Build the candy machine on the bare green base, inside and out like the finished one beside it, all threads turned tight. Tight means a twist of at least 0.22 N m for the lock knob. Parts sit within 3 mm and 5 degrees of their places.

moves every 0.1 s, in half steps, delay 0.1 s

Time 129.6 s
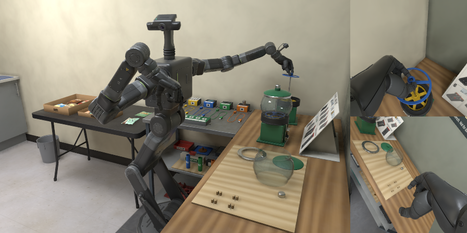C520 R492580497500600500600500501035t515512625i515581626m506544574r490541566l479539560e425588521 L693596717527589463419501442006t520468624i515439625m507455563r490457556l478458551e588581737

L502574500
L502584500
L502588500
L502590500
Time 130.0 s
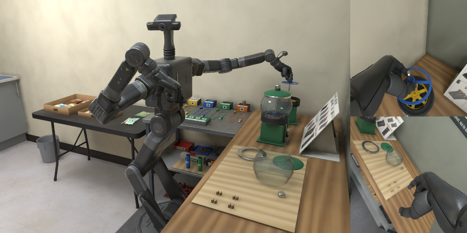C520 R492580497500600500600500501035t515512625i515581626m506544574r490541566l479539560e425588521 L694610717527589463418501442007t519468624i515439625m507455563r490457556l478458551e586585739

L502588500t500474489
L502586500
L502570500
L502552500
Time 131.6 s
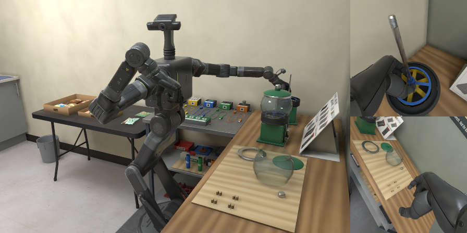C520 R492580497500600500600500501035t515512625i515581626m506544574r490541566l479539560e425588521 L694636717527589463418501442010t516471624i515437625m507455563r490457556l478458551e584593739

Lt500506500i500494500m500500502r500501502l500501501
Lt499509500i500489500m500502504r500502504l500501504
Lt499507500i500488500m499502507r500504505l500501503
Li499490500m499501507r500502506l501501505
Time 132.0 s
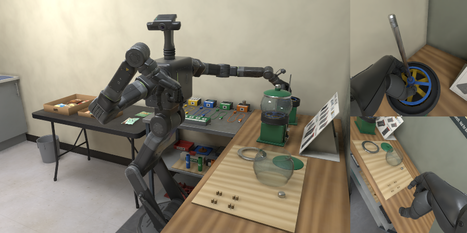C520 R493580497500600500600500501035t515512625i515581626m506544574r490541566l479539560e425588521 L694636717527589463418501442020t516478624i515429625m507456566r490458558l478459553e584593739

Lt499501500i499498500m499500506r500500504
Li499502500m500499504r500499503l500500503
Li500503500r500500502l500500502
L500498500r500500502l500500502
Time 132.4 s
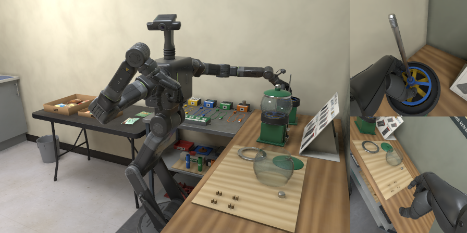C520 R493580497500600500600500501035t515512625i515581626m506544574r490541566l479539560e425588521 L694636717527589463418501442025t515480624i515425625m506457573r490459564l478460557e584593739

L500496502m500500501r500500502
L498492502i500501500
L496486504l501501501
L495478509i500501500
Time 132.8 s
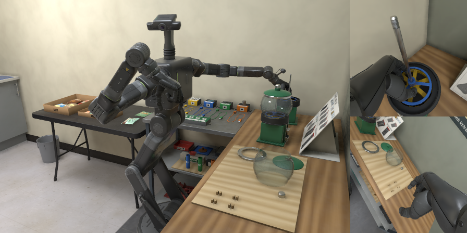C520 R493580497500600500600500501035t515512625i515581626m506544574r490541566l479539560e425588521 L693635717527589463419501442024t515480624i515426625m506457574r490459566l478460559e584592740

L491466513
L484450520e484472524
L478432526
L473412529502502500500
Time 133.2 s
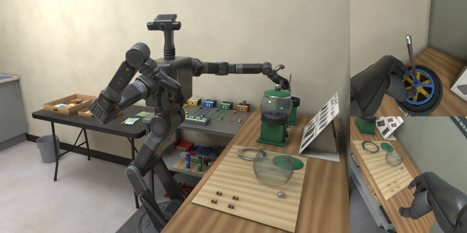C520 R493580497500600500600500501035t515512625i515581626m506544574r490541566l479539560e425588521 L691628720527589463419501442024t515480624i515426625m506457574r490460566l479461560e582589742

L468396527502504502500
L465388517502506502500
L464386503504510500500
L464392481506514499500
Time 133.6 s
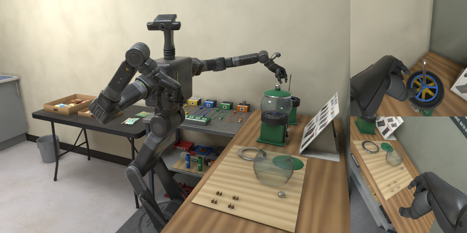C520 R492580497500600500600500501035t515512625i515581626m506544574r490541566l479539560e425588521 L685608725526590464417501444024t515480624i515426625m506457574r490460566l479461560e577583748

L464398463508518499500
L466406439508520499500
L469420421510524499500
L473436404512526499500
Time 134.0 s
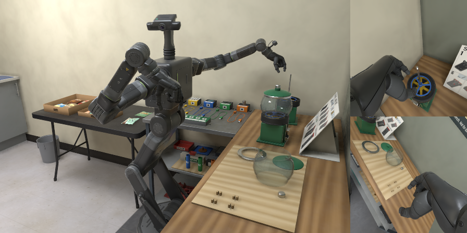C520 R492580497500600500600500501035t515512625i515581626m506544574r490541566l479539560e425588521 L677588717523591466411505455024t515480624i515426625m506457574r490460566l479461560e577579749

L478450396512528499500e533494469
L482462389512528497500e535496465
L483470385510528497500e537496460
L485478383510528497500e538496456
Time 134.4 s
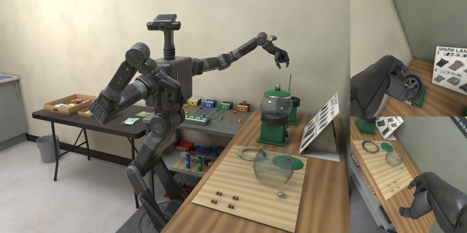C520 R493580497500600500600500501035t515512625i515581626m506544574r490541566l479539560e425588521 L672579696518594470404510473024t515480624i515426625m506457574r490460566l479461560e583578743

L485480383510528495500
L485482385509526493500
L485482383509526493500
L485482385509526493500
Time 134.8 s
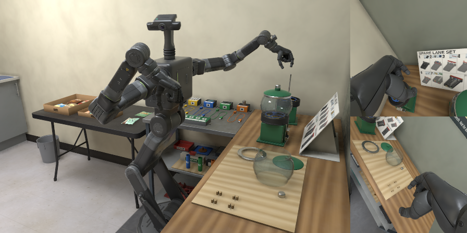C520 R493580497500600500600500501035t515512625i515581626m506544574r490541566l479539560e425588521 L669575674517595473401515491024t515480624i515426625m506457574r490460566l479461560e590578733

L485482381509528493500
L485482385509528493500
L483484385509528493500
L480490387507526491500
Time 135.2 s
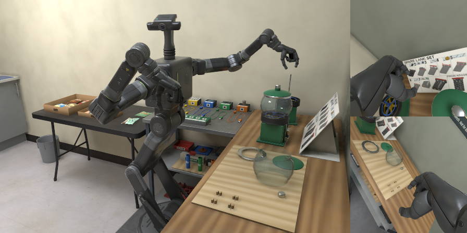C520 R493580497500600500600500501035t515512625i515581626m506544574r490541566l479539560e425588521 L665572650516596477403519511024t515480624i515426625m506457574r490460566l479461560e598577720

L476496388507528489500e521494442
L472506388507528489500e517496444
L468516391505528491500e515504444
L462526395505526491500e512510451
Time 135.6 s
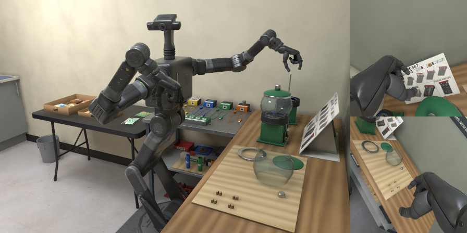C520 R493580496500600500600500501035t515512625i515581626m506544574r490541566l479539560e425588521 L660572628519596479408525530024t515480624i515426625m506457574r490460566l479461560e602575708

L457538402505526489500
L452548410503524490500
L446560417503524492500
L445570429503522492500
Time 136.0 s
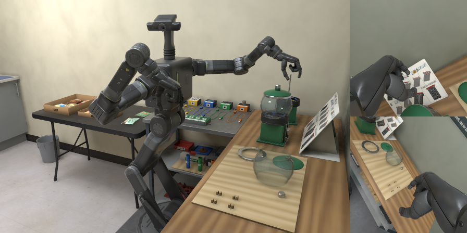C520 R493580496500600500600500501035t515512625i515581626m506544574r490541566l479539560e426588521 L651580608521595479416529547024t515480624i515426625m506457574r490460566l479461560e604578699

L442578439501520492500
L441586447501518492500
L440590455501516494500
L440592463502514496500e492546497
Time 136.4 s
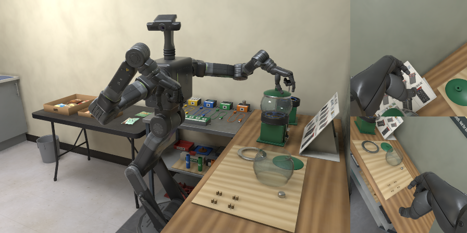C520 R493580496500600500600500501035t515512625i515581626m506544574r490541566l479539560e426588521 L640596596524594477425533558024t515480624i515426625m506457574r490460566l479461560e603587695

L439596470500512496500e490548499
L439596471500512496500
L443594473500512496500
L456570480500510496500
